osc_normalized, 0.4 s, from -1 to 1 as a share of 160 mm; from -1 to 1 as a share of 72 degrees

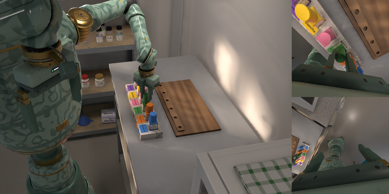R 408 -202 500, 0 0 -100, 0 -100 0, 110. L 251 397 107, 0 -1 -100, 100 -9 0, 29. Base. Camera 822 -502 879, -44 68 -59, 84 54 0

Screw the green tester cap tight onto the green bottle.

[0.000, 0.000, 0.000, 0.000, 0.000, 0.000, -1.00, 0.000, 0.005, -0.014, 0.000, 0.000, -0.038, 0.58, 0.000, 0.000, 0.000]
